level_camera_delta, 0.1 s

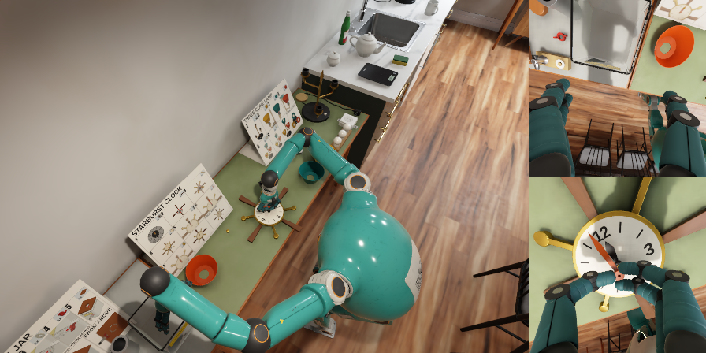R 19 1247 752, 0 100 -1, 84 1 55, 0, tips 0 -11 129, 12 9 131, -12 3 129. L -278 1006 253, 0 100 0, 39 0 92, 126, tips 0 75 145, 12 -74 147, -12 -74 147. Base. Camera 1298, 0 80 60, 100 0 0

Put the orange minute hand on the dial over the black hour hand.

R500503500500500500499t500504498i500492496m500500500 L500500500 B500500500
